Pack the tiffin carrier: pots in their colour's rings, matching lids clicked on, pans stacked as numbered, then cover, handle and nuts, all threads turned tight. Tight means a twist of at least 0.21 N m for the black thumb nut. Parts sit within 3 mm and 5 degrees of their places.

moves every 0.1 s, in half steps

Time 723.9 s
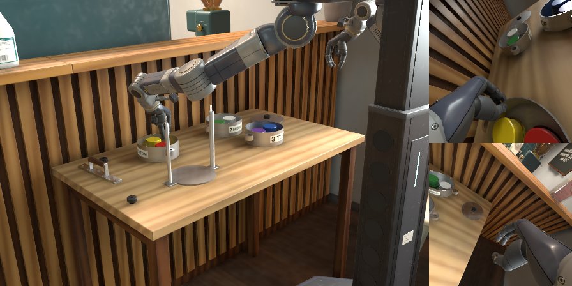C520 R617582686501600500444500583024t515527624i524566625m506566625r490540566l479539560e675588636 L452633635499600501462501408000t517460624i525448626m506450624r490457556l478458551e486565553

L546500464498570501500
L544500460497570499500
L541500457497568499500e496484523
L535500453498568501500
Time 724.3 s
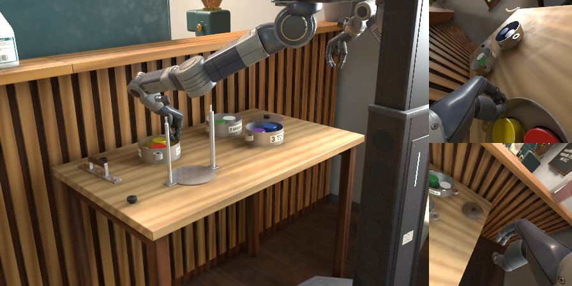C520 R617582686500600500444500583024t515527624i524566625m506566625r490540566l479539560e675588636 L462633627500600501421500439000t517460624i525448626m506450624r490457556l478458551e486564557

L529500449498566501500
L525500449498564501500t502462478m499513492
L520500453498558501500
L514500464499546498500
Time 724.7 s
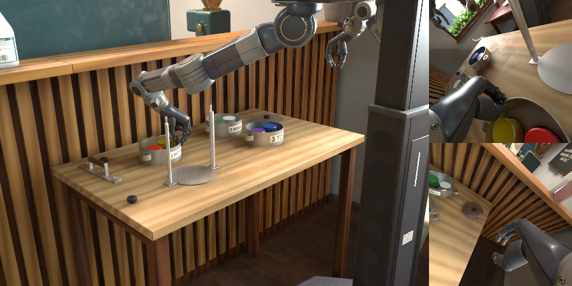C520 R617582686500600500444500583024t515527624i524566625m506566625r490540566l479539560e675588636 L467633618499600501403499478000t516460624i525448626m506450624r490457556l478458551e485562558

L507500475499530498500
L504500488498514501500
hold
hold
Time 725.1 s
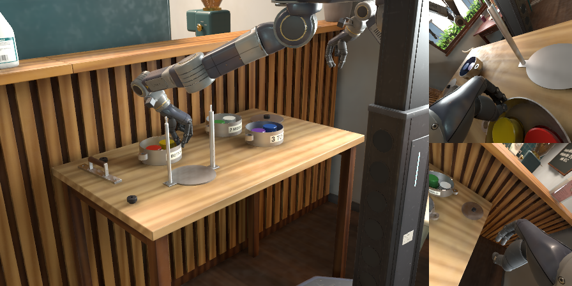C520 R617582686500600500444500583024t515527624i524566625m506566625r490540566l479539560e675588636 L468633614500600500400500496000t516460624i525448626m506450624r490457556l478458551e485562559

Lt500469484i494519491m499510494
Lt500487495i498507497m500504498
Lt500501500i500499500m500499500
Lt500502500i500498500m500498500
Lt500503500i500497500m500497500
Lt500503500i500496500m500496500
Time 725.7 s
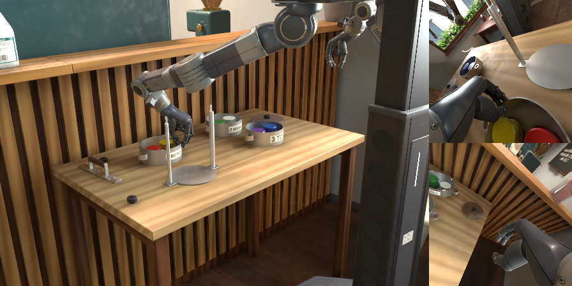C520 R617582686500600500444500583024t515527624i524566625m506566625r490540566l479539560e675588636 L468633614500600500400500496001t516463624i525445626m506448624r490457556l478458551e485562559

Lt499510500i500488499m500489500r500501502l500501501
Lt499507500i499491499m500490501r500502506l501502505
Lt499504500r500502504l500502504
Lr500503504l501502504
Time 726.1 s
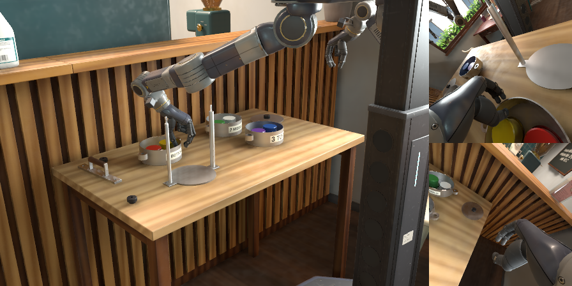C520 R617582686500600500444500583024t515527624i524566625m506566625r490540566l479539560e675588636 L468633614500600500400500496019t515471624i524436625m506437625r490459560l478460554e485562559

L502496499m500499500r500501505l501501504
L501480497l501500504
L504462498r500499503e490482487
L514454503r500500502e490480480
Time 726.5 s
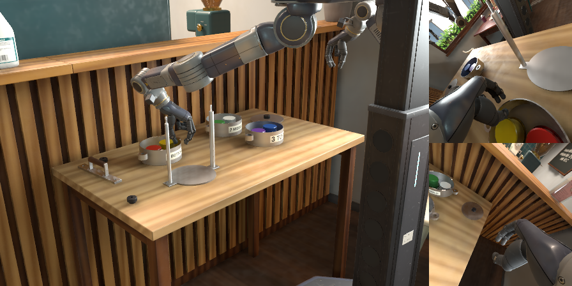C520 R617582686501600500444500583024t515527624i524566625m506566625r490540566l479539560e675588636 L468629614500600500400500496020t515471624i524435625m506436625r490460565l479461559e484560557

L529456508500496500500r500500501l500500501
L540466514497476497500
L546480518493454494500
L558490522493442492500
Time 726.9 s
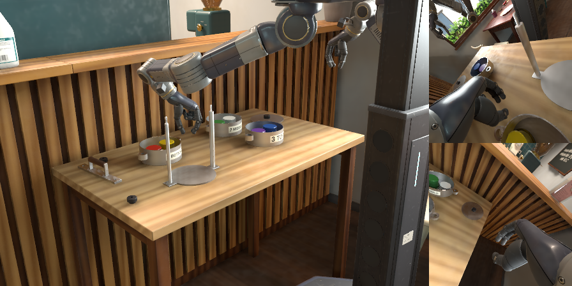C520 R617582686500600500444500583024t515527624i524566625m506566625r490540566l479539560e675588636 L476622617502600497402501479020t515471624i524435625m506436625r490460566l479461560e484561550

L569494526492438490500e513532453
L570494530490438491500e514528460
L566492534490436491500e516528465
L552494537490436491500e517526474
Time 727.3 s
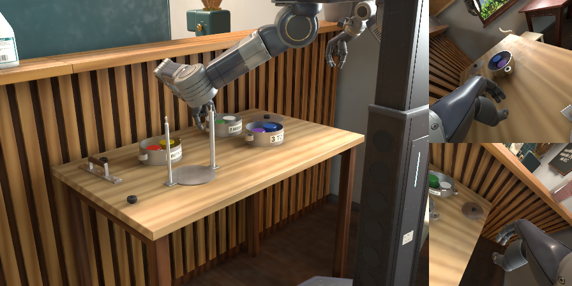C520 R617582686500600500444500583024t515527624i524566625m506566625r490540566l479539560e675588636 L491621624510599493423503436020t515471624i524435625m506436625r490460566l479461560e487568541

L539494538492436490500e514520481
L526494541492436490500
L514492544492438490500
L501494540494438490500
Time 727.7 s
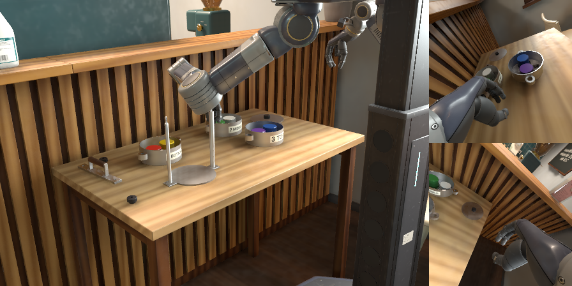C520 R617582686501600500444500583024t515527624i524566625m506566625r490540566l479539560e675588636 L497620633521598493461502408020t515471624i524435625m506436625r490460566l479461560e489571538

L492494538498436490500e507510491
L482494535502436488500e508510488
L477496533505436487500e511514489
L472496533505436487500
